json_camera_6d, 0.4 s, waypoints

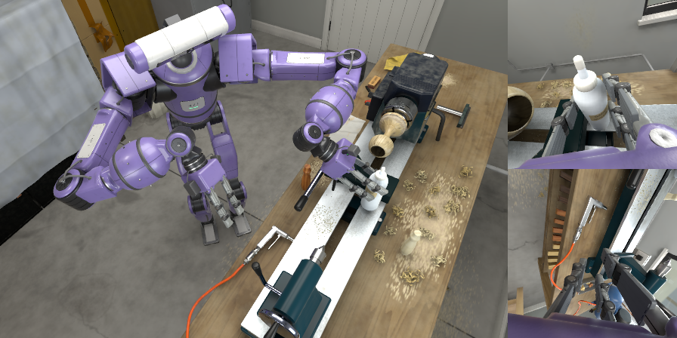R -73 129 968, 47 82 33, 69 -11 -71, 24. L 356 45 991, 82 55 15, -40 74 -55, 50. Camera 1050, -6 -61 -79
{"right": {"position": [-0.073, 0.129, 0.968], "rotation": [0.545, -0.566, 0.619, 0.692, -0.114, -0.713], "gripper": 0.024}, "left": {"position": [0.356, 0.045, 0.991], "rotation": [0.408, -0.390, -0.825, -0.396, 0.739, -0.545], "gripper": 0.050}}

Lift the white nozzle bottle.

{"right": {"position": [-0.041, 0.110, 0.939], "rotation": [0.578, -0.642, 0.504, 0.660, 0.006, -0.751], "gripper": 0.024}, "left": {"position": [0.351, 0.000, 0.932], "rotation": [0.410, -0.389, -0.825, -0.396, 0.739, -0.545], "gripper": 0.045}}
